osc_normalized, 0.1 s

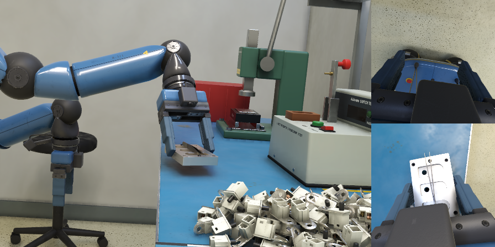R 757 -249 803, 19 -62 -76, -95 -30 0, 69. L 458 51 596, 0 0 -100, 0 -100 0, 94. Camera 693 -1165 991, 6 99 -15, 100 -4 8

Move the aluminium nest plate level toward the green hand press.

[0.016, 0.124, -0.002, -0.001, 0.001, 0.105, -0.16, 0.000, 0.000, 0.000, 0.000, 0.000, 0.000, -1.00]
